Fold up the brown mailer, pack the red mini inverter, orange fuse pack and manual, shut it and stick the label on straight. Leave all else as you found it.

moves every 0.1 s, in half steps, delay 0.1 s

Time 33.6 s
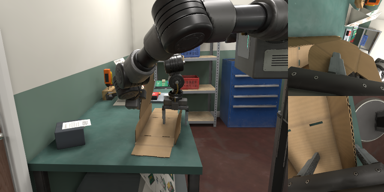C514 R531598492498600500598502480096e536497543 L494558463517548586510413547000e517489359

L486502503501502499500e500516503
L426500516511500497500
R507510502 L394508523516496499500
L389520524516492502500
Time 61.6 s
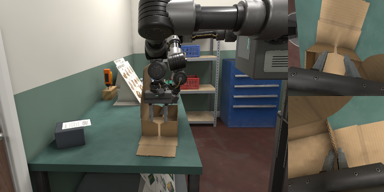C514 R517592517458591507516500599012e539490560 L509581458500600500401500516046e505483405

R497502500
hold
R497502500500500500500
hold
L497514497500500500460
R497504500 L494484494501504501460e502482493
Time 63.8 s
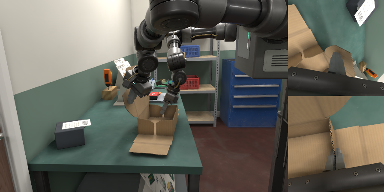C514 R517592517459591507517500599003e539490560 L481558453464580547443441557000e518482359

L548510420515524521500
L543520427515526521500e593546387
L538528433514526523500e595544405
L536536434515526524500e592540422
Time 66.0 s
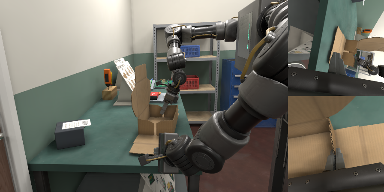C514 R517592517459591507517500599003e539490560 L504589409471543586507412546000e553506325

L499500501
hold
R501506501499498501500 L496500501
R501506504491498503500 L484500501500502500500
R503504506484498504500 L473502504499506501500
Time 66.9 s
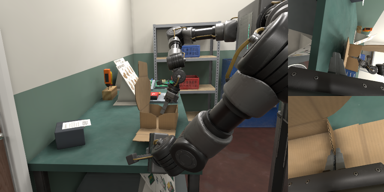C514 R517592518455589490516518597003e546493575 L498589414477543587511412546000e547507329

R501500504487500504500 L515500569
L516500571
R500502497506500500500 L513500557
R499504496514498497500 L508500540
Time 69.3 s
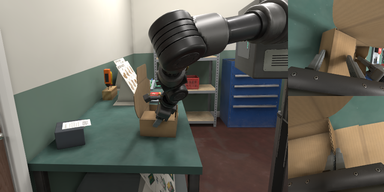C514 R517592517458591507516500599003e539491560 L507582464468579552520452585056e513498370

L497514494465500507500e465450601
L499514496465500507494e466452611
L497516497467500507500e475458611
L497520497469500505500e484470607
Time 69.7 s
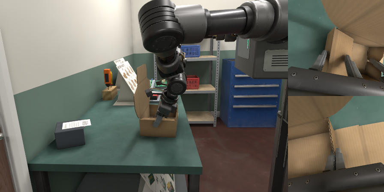C514 R517592517458591507516500599003e539491560 L507584463464586535522471593050e506489391

L499520499470500507500
L499522499470500507497
L497528497470500507500e502510593
L497534494472500505495e503528575
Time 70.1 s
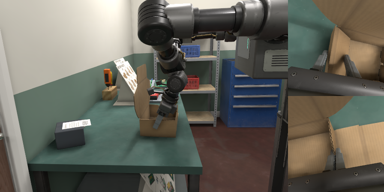C514 R517592517458591507516500599003e539491560 L506588463459590517523492597047e506487411

L500536494480500503500e504536547
L499532493
L497518491
L496506490500500500488
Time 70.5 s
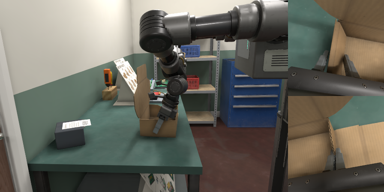C514 R517592517458591507516500599003e539491560 L506594462458590510523500597042e506492416

L497500489
L496498487500498500491
L495498486
L495500486
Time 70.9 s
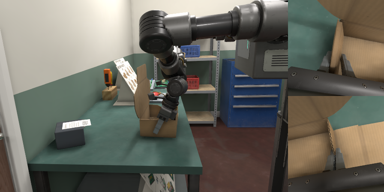C514 R517593517458591507517500599003e539491560 L506593461459590510523499597025e506492414

hold
hold
L497502491497500500490
L497502491497500500490
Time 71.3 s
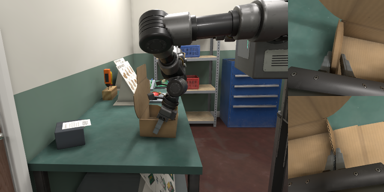C514 R517593517458591507517500599003e539491560 L506593460459590510522499597021e506492412

L497502494497502500490
R500506503
L499502499497502503492
L499502499497500503492
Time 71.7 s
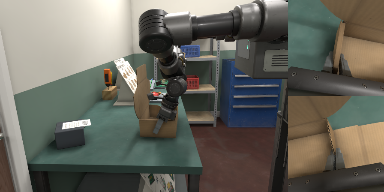C514 R517593516458591507517500599003e539491560 L505593459458590510523499597013e506492412

L499502501497500500493
L500502503499502499494
L500502503500502500495
L501502504500502500495
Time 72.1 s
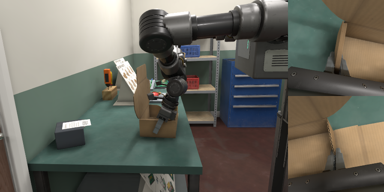C514 R517593516458591507517500599003e539491560 L505593459458590508521501598009e506492413

hold
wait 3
L500506506501504499507
L500510506
L500514506
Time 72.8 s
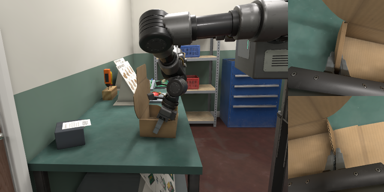C514 R517593516458591507517499599003e539491560 L505593459458590508521501598009e506492413

L500516506501504499507
L501516504501502499507
L501518504
hold
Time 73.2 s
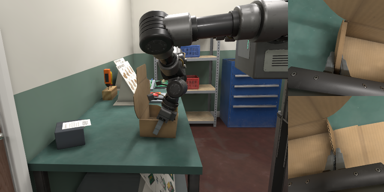C514 R517593516458591507517500599003e539491560 L505594459459591508522501598010e506493413

hold
hold
R500504503497498500519
hold
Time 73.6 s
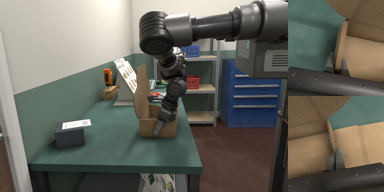C514 R517593517459591507516500599014e539491560 L506595459459591508522501598010e506493413

R500502503
R500492500
R499458499500500500500e497460497
R497422500500500500478e500426497
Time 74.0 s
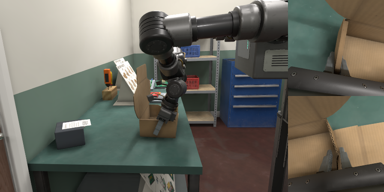C514 R517587517458591506516501599022e539488561 L506595459459591508522501598010e506493413

R497406506497500500500
R497412514492500500500
R493424527480502503500
R491436539472502505500
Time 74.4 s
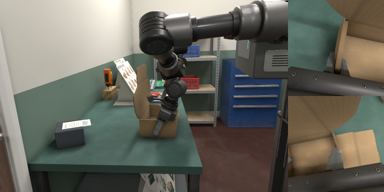C514 R517571519457590500516508598000e544473570 L506595459460591509522500598010e506493413

R488444545467502507500
R481446544466502505500
R457460533466502505500 L499510504
R430476523470500507500e556528569
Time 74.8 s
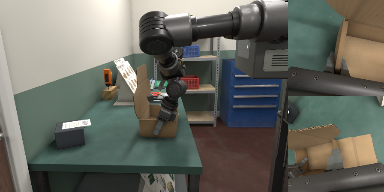C514 R510559528453585478517534593000e561474595 L506595459459591508522501597010e506493412

R414488517474500505500e532530539
R412494510476502504500e514528517
R422500500479502504500
R441502496480502505500
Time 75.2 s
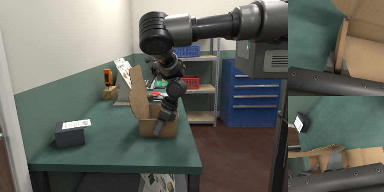C514 R495558530450580466516548586000e565480600 L506595459460591508522501598010e506493412

R497502517479502504500
R550502546476502504500
R578508563474502505500 L499510504501502504500
R580518565473502507500 L499510504
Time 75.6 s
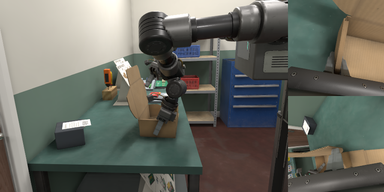C514 R504559539446570453516563576000e579487612 L506595459460591509523501597010e506493412

R574530562472500505500e619544562
R571538562472500505500e614540548
R570544560472502505500
R569548562472502505500
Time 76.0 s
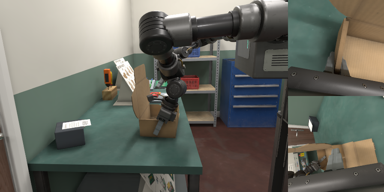C514 R517565550444558442513576563000e603496622 L506595459460591509523501597010e506493412

R567546563472500505500
R564550560472500505500
R549564544479502504500
R529576527487502501500
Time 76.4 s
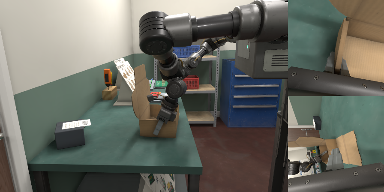C514 R530576562441544433511587548000e617503625 L506595459460591509523501597010e506493412

R514574511
R503560503497500500500
R499534499
hold
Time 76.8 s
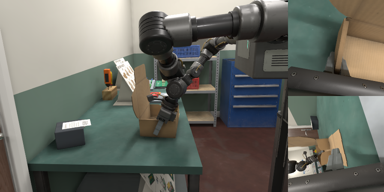C514 R532588564441542431510589545000e615510623 L506595459460591509523501597010e506493412

hold
hold
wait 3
R499498501
hold
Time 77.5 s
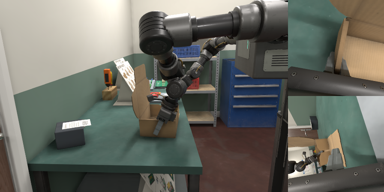C514 R532588564441542431511589545000e615510623 L506595459460591509523501597010e506493412

hold
hold
R501502499 L497508500510500502490
R501502499500498500500 L497506500517500500500
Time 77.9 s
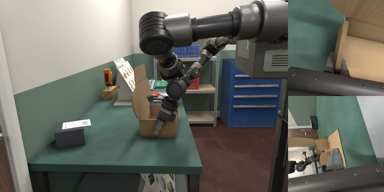C514 R533588564441542431511589545000e615510623 L506595459460591511523499597010e506494410

R503502497 L497504497523500500500
R500500492501498501500e492496500 L497504497524500499500
R496500470 L497502497524498499500
R488500445 L497500497520500500500
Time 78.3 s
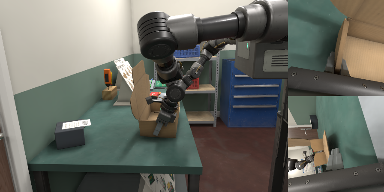C514 R533588561441542431509588546000e613510623 L506595458463590524522483596009e506496395

R485500431 L497500500513500502500
R485500431
R489502443 L499502501494500503500
R493502459 L497504503486500505500e491486556
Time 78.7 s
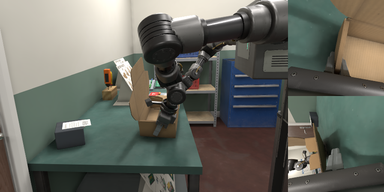C514 R529589546441542431509588546000e607513620 L506595458463589526522482596009e507497391

R496500479 L499506504482500507500
R497494489 L499506504480500508500
R495470480504500499500 L499508504480502508500
R491444465509500497500 L499508504482502507500
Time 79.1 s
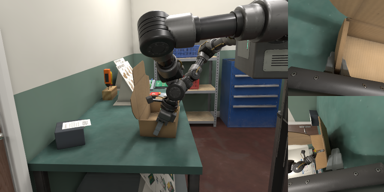C514 R529584542442544432510587547000e606513620 L506595459460591512522497597009e506494407

R488440450509500497500 L497508503489502506500
R488454445509498497520e468480495 L499508501
R487472440e458492488
R485488439503500500540e455506482 L497508500501500504500
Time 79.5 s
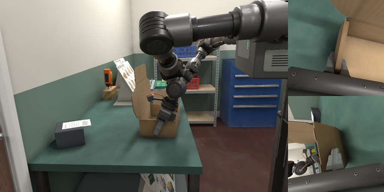C514 R526576532443548433511585552007e600509619 L506595459460591509523500597009e506493412

R487500440503500500535
R488508442504500499540
R478510446506500497528
R471510447509500497520
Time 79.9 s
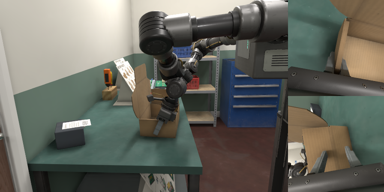C514 R523577520443550435512583554064e590512614 L506595459460591509523500597009e506493412

R474508453518500496500
R484506457528500495500
R492508472534500492500e423462458
R496514484537500492495
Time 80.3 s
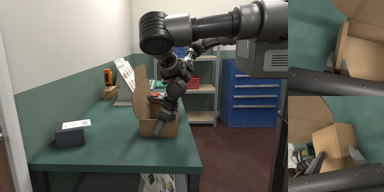C514 R520578512445563445515572568070e576509607 L506595459460591509522501598009e506493412

R497514494540500492500
R499514496538500491490
R499514499537500492500
R499514499534500492494
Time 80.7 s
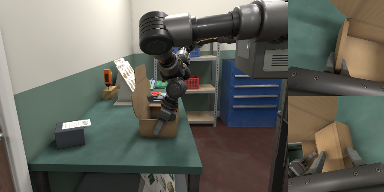C514 R520581511449578464518551584060e560500595 L506595459460591509522501598009e506493412

R499516501534500492500
R497516500534500492494
R499516501533500493500e438456402
R497518500530500493500e450466403
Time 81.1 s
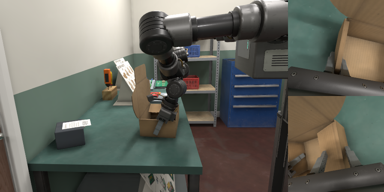C514 R520583512453587483520529594050e547490578 L506595459460591509522500598009e506493412

R497520500528500492500
R499522501528500492497
R500530506530500493500
R500538506527500493494
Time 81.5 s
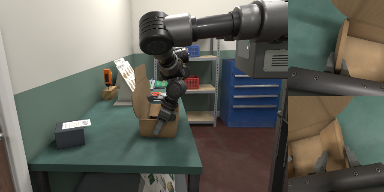C514 R519587512457590501520508598047e539487559 L506595459460591509522500598009e506493412

R500538506518502496500
R500534503507502499497
R500522506
R501512510499498499490
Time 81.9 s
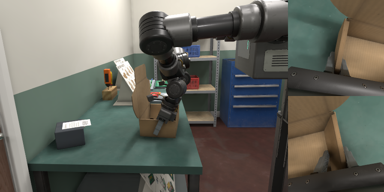C514 R520593513458590510521499598035e537491552 L506595459460591509522500598009e506493412

R501504513
R500500508499500499490
R500500511
R501500513
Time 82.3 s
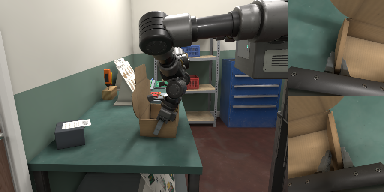C514 R520593514459591508521501598026e538491556 L506595459460591509522500597009e506493412

R501500513
R500500511503500500490
R498500510503500500490
R498502507504500499490
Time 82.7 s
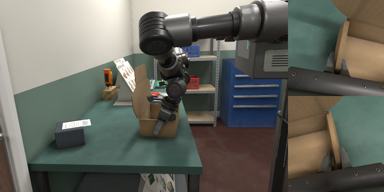C514 R520593515459591507521502598021e538491557 L506595459460591509522500597009e506493412

hold
hold
R497502506503500500491
R497502506503500500491
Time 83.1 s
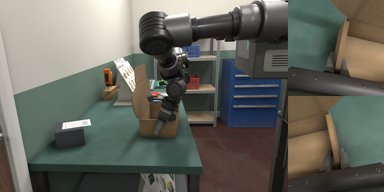C514 R521593515459591507521502598017e538491557 L506595459460591509522500597009e506493412

R497504503503500500492
R497504503504498501492
R497504503503498500493
R497504500503500500494
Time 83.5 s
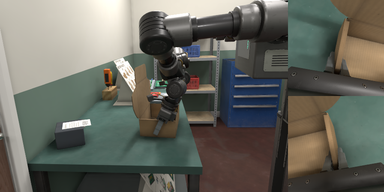C514 R521593516459591508521501598010e539491558 L506595459460591509522500597009e506493412

R497504497503500500495
R496504496501500499495
R496504496500500500495
R496504496500498500500
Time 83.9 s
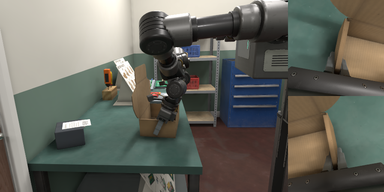C514 R521593516459591509522500598009e538491556 L506595459460591509522500597009e506493412

hold
hold
R496506496500498500507
R496510496
R496514496
